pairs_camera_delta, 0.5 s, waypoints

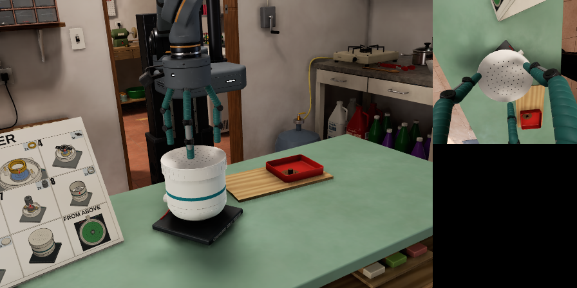R -53 3 913, 5 94 34, -86 -13 50, 110. Camera 499, -6 -94 -33

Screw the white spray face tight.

position x=+0 y=+6 z=+3 rotation rx=-0.3 ry=+0.0 rz=-0.1
